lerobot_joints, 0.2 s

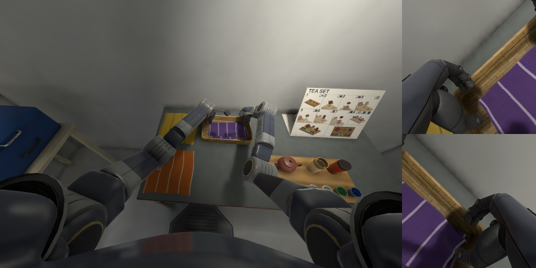R joints -3 41 24 51 3 -56 -31, 663 -242 82, 0 0 -100, 98 18 0, 46, tips 14 17 124, 24 77 125, 7 77 125, -10 40 66, -21 39 60. L joints -15 53 -30 32 8 -47 26, 667 -37 82, 0 0 -100, -98 20 0, 44, tips 15 -18 124, 24 -77 125, 6 -77 126, -10 -41 66, -22 -39 60. Torso joints 651. Base. Head 3 56. Camera 104 3 741, 56 3 -83, 5 -100 0
{"right_j1.pos": -3.0, "right_j2.pos": 41.2, "right_j3.pos": 23.8, "right_j4.pos": 50.5, "right_j5.pos": 2.7, "right_j6.pos": -56.1, "right_j7.pos": -31.2, "right_grip.pos": 48, "right_thumb_x.pos": 14.5, "right_thumb_y.pos": 16.6, "right_thumb_z.pos": 124.3, "right_index_x.pos": 23.7, "right_index_y.pos": 77.4, "right_index_z.pos": 125.3, "right_middle_x.pos": 6.5, "right_middle_y.pos": 77.1, "right_middle_z.pos": 124.9, "right_ring_x.pos": -9.9, "right_ring_y.pos": 40.4, "right_ring_z.pos": 66.0, "right_little_x.pos": -21.1, "right_little_y.pos": 38.7, "right_little_z.pos": 59.8, "left_j1.pos": -15.1, "left_j2.pos": 52.6, "left_j3.pos": -29.8, "left_j4.pos": 32.1, "left_j5.pos": 7.8, "left_j6.pos": -46.8, "left_j7.pos": 26.2, "left_grip.pos": 46, "left_thumb_x.pos": 14.9, "left_thumb_y.pos": -17.5, "left_thumb_z.pos": 124.5, "left_index_x.pos": 23.7, "left_index_y.pos": -76.7, "left_index_z.pos": 125.4, "left_middle_x.pos": 6.3, "left_middle_y.pos": -77.0, "left_middle_z.pos": 125.5, "left_ring_x.pos": -10.0, "left_ring_y.pos": -40.6, "left_ring_z.pos": 65.9, "left_little_x.pos": -21.7, "left_little_y.pos": -38.9, "left_little_z.pos": 59.7, "t1.pos": 650.5, "forward.pos": 0.0, "left.pos": 0.0, "turn_left.pos": 0.0, "pan.pos": 2.9, "tilt.pos": 55.9}

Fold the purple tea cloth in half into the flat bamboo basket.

{"right_j1.pos": -4.5, "right_j2.pos": 39.6, "right_j3.pos": 23.6, "right_j4.pos": 57.3, "right_j5.pos": 2.3, "right_j6.pos": -61.0, "right_j7.pos": -29.4, "right_grip.pos": 58, "right_thumb_x.pos": 14.5, "right_thumb_y.pos": 11.3, "right_thumb_z.pos": 124.1, "right_index_x.pos": 23.6, "right_index_y.pos": 82.1, "right_index_z.pos": 125.2, "right_middle_x.pos": 6.5, "right_middle_y.pos": 81.6, "right_middle_z.pos": 124.8, "right_ring_x.pos": -9.9, "right_ring_y.pos": 40.5, "right_ring_z.pos": 65.5, "right_little_x.pos": -20.8, "right_little_y.pos": 38.6, "right_little_z.pos": 59.8, "left_j1.pos": -12.8, "left_j2.pos": 50.0, "left_j3.pos": -30.0, "left_j4.pos": 41.1, "left_j5.pos": 7.2, "left_j6.pos": -52.9, "left_j7.pos": 25.8, "left_grip.pos": 57, "left_thumb_x.pos": 14.9, "left_thumb_y.pos": -11.8, "left_thumb_z.pos": 124.3, "left_index_x.pos": 23.7, "left_index_y.pos": -81.6, "left_index_z.pos": 125.3, "left_middle_x.pos": 6.3, "left_middle_y.pos": -81.9, "left_middle_z.pos": 125.4, "left_ring_x.pos": -10.0, "left_ring_y.pos": -40.6, "left_ring_z.pos": 65.6, "left_little_x.pos": -21.3, "left_little_y.pos": -38.9, "left_little_z.pos": 59.0, "t1.pos": 650.5, "forward.pos": 0.0, "left.pos": 0.0, "turn_left.pos": 0.0, "pan.pos": 2.8, "tilt.pos": 55.9}
